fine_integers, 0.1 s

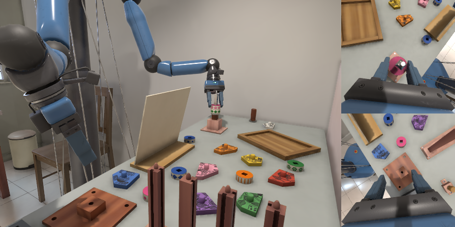R 482 -479 156, 16 33 -93, 90 -44 0, 70. L 544 254 131, 28 -50 -82, -87 -49 0, 46. Base. Camera 854 -765 346, -47 85 -24, 88 48 0
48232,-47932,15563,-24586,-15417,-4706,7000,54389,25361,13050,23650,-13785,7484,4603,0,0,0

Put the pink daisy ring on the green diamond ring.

48329,-47887,15547,-24588,-15416,-4688,7000,54402,25354,12820,23651,-13788,7487,6903,8,2,0
